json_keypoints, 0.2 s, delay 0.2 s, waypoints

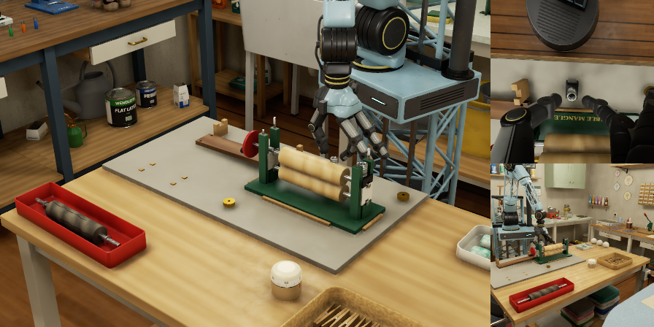R 377 215 89, 0 0 -100, -29 96 0, 36, tips 0 -31 176, 30 125 157, 0 28 178, -30 125 157. Base. Camera 1444 1498 936, -47 -75 -47, -84 54 -2
{"arm": {"points": [377.4, 215.2, 208.9, 385.4, 188.6, 88.9, 369.3, 242.3, 89.0], "thumb": [0.0, -31.2, 175.6], "index": [30.3, 125.2, 156.5], "middle": [0.0, 28.2, 178.1], "ring": [-30.3, 124.5, 156.9]}, "base": [0.0, 0.0, 0.000]}

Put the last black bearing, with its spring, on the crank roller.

{"arm": {"points": [377.5, 215.2, 168.9, 385.4, 189.0, 48.8, 369.3, 241.9, 49.0], "thumb": [0.0, -31.4, 175.7], "index": [30.3, 125.5, 156.7], "middle": [0.0, 28.1, 178.2], "ring": [-30.3, 124.1, 157.4]}, "base": [0.0, 0.0, -0.001]}
